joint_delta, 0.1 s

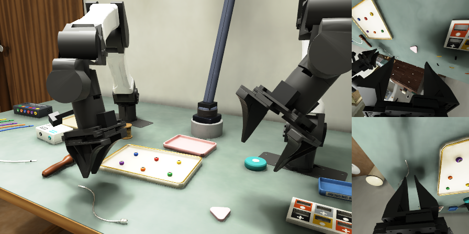R joints 38 42 64 64 78 -60, 433 -14 43, 1 27 -96, -99 -15 -5, 20. L joints -16 -18 125 59 58 -21, 279 283 113, 35 -45 -82, 23 89 -39, 75. Camera 739 446 319, -76 -58 -29, -61 79 0

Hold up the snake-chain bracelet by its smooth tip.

R500502499500500500500
